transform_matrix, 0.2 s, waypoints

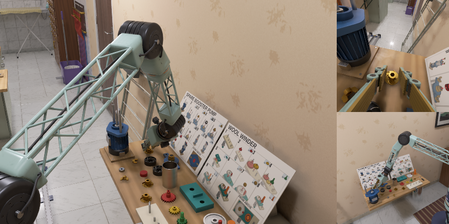R 1019 38 39, 49 54 -68, 74 -67 0, 39. Base. Camera -425 -557 913, 87 29 -40, 32 -95 0
matrix: 0.458 0.743 0.489 1.019 0.507 -0.670 0.543 0.038 0.730 -0.001 -0.683 0.039; gripper: 0.039
base: 0.000 0.000 0.000

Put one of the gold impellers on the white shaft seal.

matrix: 0.458 0.742 0.490 1.019 0.508 -0.671 0.541 0.038 0.730 0.001 -0.684 0.039; gripper: 0.018
